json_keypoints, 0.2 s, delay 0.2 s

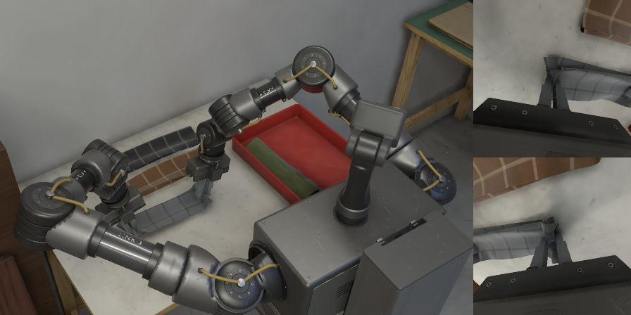R 505 78 27, -1 19 -98, 5 -98 -19, 17. L 494 301 27, 1 -19 -98, 5 -98 19, 5. Base. Camera -452 617 1212, 60 -40 -69, -53 -85 3
{"right": {"points": [506.4, 55.5, 144.8, 504.4, 96.5, 30.5, 506.4, 59.9, 23.5]}, "left": {"points": [492.2, 323.9, 144.5, 494.3, 288.6, 29.2, 493.0, 313.4, 24.3]}, "base": [0.0, 0.0, 0.000]}

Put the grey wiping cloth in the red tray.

{"right": {"points": [506.4, 55.4, 165.8, 504.4, 95.3, 51.3, 506.2, 61.0, 44.7]}, "left": {"points": [492.4, 323.6, 166.1, 494.6, 289.2, 50.6, 493.3, 312.7, 46.0]}}
